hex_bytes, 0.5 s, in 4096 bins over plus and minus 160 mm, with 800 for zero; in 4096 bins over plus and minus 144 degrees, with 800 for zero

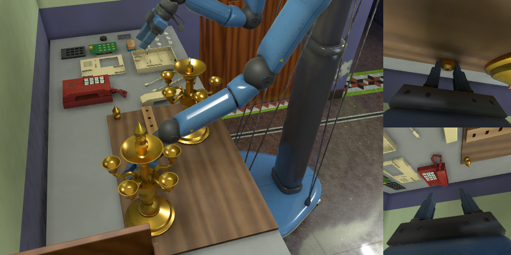R -187 688 1276, -63 76 -18, 27 0 -96, 59. L -204 921 794, -63 75 -17, 26 0 -96, 32. Base. Camera 955, 0 66 75, 100 0 0

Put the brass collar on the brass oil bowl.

8008008008008008005FD76E7FB72F800800800FFF800800800
